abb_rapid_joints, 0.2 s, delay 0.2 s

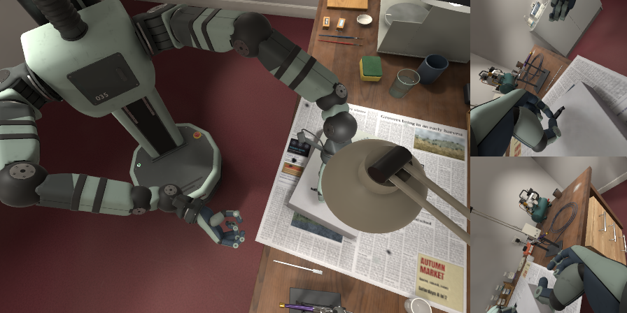R joints 98 5 51 82 -11 38 52, 635 140 903, 38 92 10, 84 -29 -46, 9, tips 15 24 91, 15 55 91, 5 36 62, -8 34 56. L joints 114 26 -11 51 -39 -33 -42, 652 370 842, 8 9 -99, -75 66 0, 0, tips 14 -30 91, 16 -45 92, 6 -37 57, -8 -35 51. Torso joints 620. Camera 744 114 1522, -41 14 -90, 48 87 -9
T_ROB_R: MoveAbsJ [98.0,4.9,51.2,81.6,-11.4,37.9,51.8], vmax, fine, tool0;
T_ROB_R: g_MoveTo 8.7;
T_ROB_R: Set_thumb [14.5,24.3,90.5];
T_ROB_R: Set_index [14.5,54.7,91.3];
T_ROB_R: Set_middle [5.2,36.3,62.5];
T_ROB_R: Set_ring [-8.3,33.8,55.6];
T_ROB_L: MoveAbsJ [113.8,25.8,-11.1,50.6,-39.4,-32.9,-41.7], vmax, fine, tool0;
T_ROB_L: g_MoveTo 0.0;
T_ROB_L: Set_thumb [14.5,-29.5,90.8];
T_ROB_L: Set_index [15.6,-44.6,92.4];
T_ROB_L: Set_middle [5.5,-36.6,57.1];
T_ROB_L: Set_ring [-8.5,-34.7,50.7];
Set_torso [619.8];

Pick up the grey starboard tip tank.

T_ROB_R: MoveAbsJ [93.0,6.2,62.1,78.6,-1.1,33.8,66.2], vmax, fine, tool0;
T_ROB_R: g_MoveTo 8.9;
T_ROB_R: Set_thumb [14.4,23.4,90.3];
T_ROB_R: Set_index [14.4,55.1,91.5];
T_ROB_R: Set_middle [5.4,36.4,62.8];
T_ROB_R: Set_ring [-8.5,33.4,55.2];
T_ROB_L: MoveAbsJ [123.0,14.1,-11.3,64.9,-20.3,-25.6,-19.8], vmax, fine, tool0;
T_ROB_L: Set_thumb [14.9,-31.6,90.0];
T_ROB_L: Set_index [16.2,-42.3,90.6];
T_ROB_L: Set_middle [5.4,-36.6,56.7];
T_ROB_L: Set_ring [-8.4,-34.8,50.7];
